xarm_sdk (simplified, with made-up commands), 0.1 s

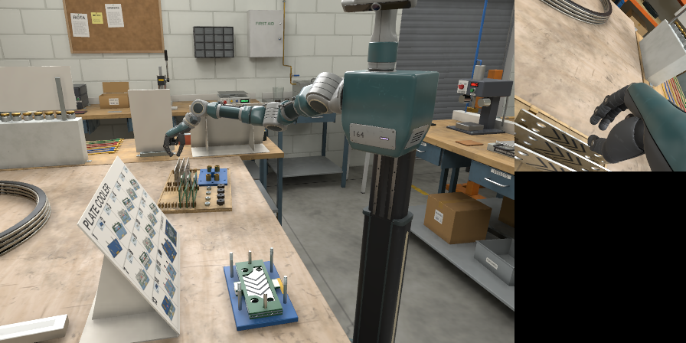R 199 -825 123, 4 -8 -100, 74 -67 8, 13, tips 15 33 124, 24 61 126, 6 61 125, -10 40 66, -21 39 60. Base. Camera 1009 479 545, -67 -67 -32, -71 71 0
arm.set_servo_cartesian([199.1, -824.5, 122.7, 175.2, 1.6, 47.8])
arm.set_gripper_position(114)
arm.move_thumb(15.0, 33.0, 124.4)
arm.move_index(23.9, 60.9, 125.6)
arm.move_middle(6.5, 60.8, 125.4)
arm.move_ring(-9.9, 40.0, 66.0)
arm.move_little(-21.5, 38.6, 59.9)
base.move(0.0, 0.0, 0.0)

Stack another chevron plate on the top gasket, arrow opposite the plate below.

arm.set_servo_cartesian([197.2, -815.9, 122.9, 175.4, 1.2, 47.9])
arm.set_gripper_position(109)
arm.move_thumb(15.1, 33.6, 124.3)
arm.move_middle(6.5, 60.5, 125.4)
arm.move_ring(-10.0, 40.0, 66.2)
arm.move_little(-21.1, 39.1, 59.6)
